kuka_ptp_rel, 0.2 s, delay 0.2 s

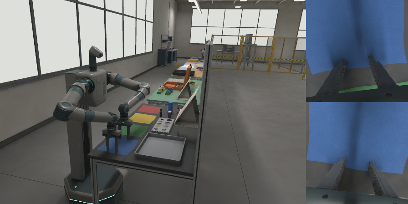R joints 73 77 -101 131 -112 73 -29, 392 -400 14, 0 -1 -100, 100 -6 0, 59. L joints 83 -10 -108 98 -100 74 17, 404 -181 14, 0 0 -100, -100 6 0, 59. Torso joints 735. Base. Camera 990 -1729 832, -21 93 -29, 97 23 3

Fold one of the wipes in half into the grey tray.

R: PTP_REL {A1 0.01, A2 -0.03, A3 0.00, A4 -0.08, A5 0.05, A6 0.03, A7 -0.06}
R: GRIP(55.7)
L: PTP_REL {A1 -0.02, A2 -0.02, A3 0.01, A4 -0.09, A5 0.08, A6 0.03, A7 -0.06}
L: GRIP(53.6)
